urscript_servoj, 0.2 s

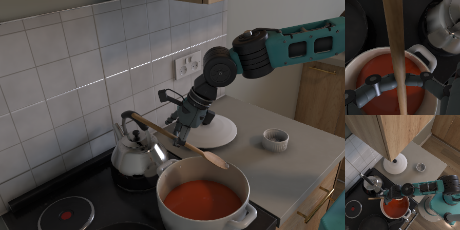R joints -44 24 86 1 41 85, 453 410 238, 36 32 -88, 73 -68 5, 5, tips 0 -12 107, 19 73 119, 0 7 109, -19 65 122. Camera -37 840 693, 65 -57 -50, -68 -73 -5
servoj([-0.7672, 0.4131, 1.5022, 0.0216, 0.7222, 1.4906])
rq_move(244)
set_thumb([0.000, -0.012, 0.107])
set_index([0.019, 0.073, 0.119])
set_middle([0.000, 0.007, 0.109])
set_ring([-0.019, 0.065, 0.122])

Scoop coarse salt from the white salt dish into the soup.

servoj([-0.7696, 0.2729, 1.7573, 0.0043, 0.3916, 1.5107])
rq_move(255)
set_thumb([0.000, 0.003, 0.098])
set_index([0.019, 0.074, 0.118])
set_middle([0.000, -0.018, 0.086])
